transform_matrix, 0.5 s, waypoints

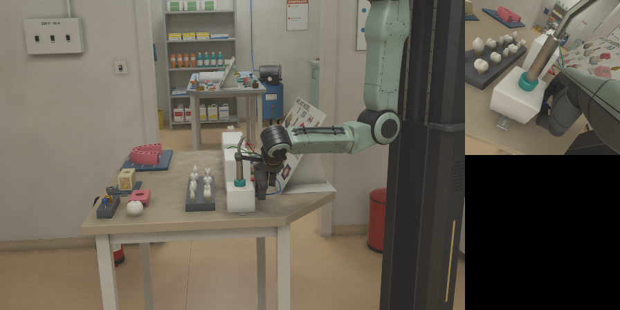R 399 -157 34, 4 -13 -99, -43 -90 10, 1, tips 20 42 128, 24 69 131, 8 54 76, -14 51 67. Base. Camera 1034 1078 550, -39 -88 -26, -91 41 -3
matrix: 0.902 -0.429 0.043 0.399 -0.420 -0.897 -0.135 -0.157 0.096 0.104 -0.990 0.034; gripper: 0.001; thumb: 0.020 0.042 0.128; index: 0.024 0.069 0.131; middle: 0.008 0.054 0.076; ring: -0.014 0.051 0.067
base: 0.000 0.000 0.000

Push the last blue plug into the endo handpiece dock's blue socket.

matrix: 0.926 -0.369 0.077 0.393 -0.357 -0.923 -0.143 -0.143 0.124 0.105 -0.987 0.066; gripper: 0.018; thumb: 0.021 0.029 0.129; index: 0.023 0.081 0.130; middle: 0.008 0.052 0.085; ring: -0.014 0.049 0.075
